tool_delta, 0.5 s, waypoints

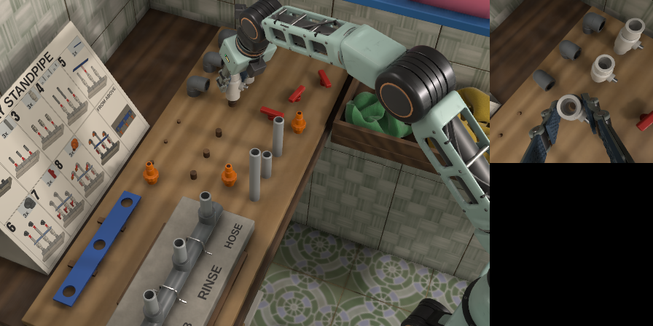R -31 1054 1087, -22 91 36, 86 0 51, 39. Base. Camera 1156, 0 78 63, 100 0 0

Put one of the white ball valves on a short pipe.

R432404364500500500491
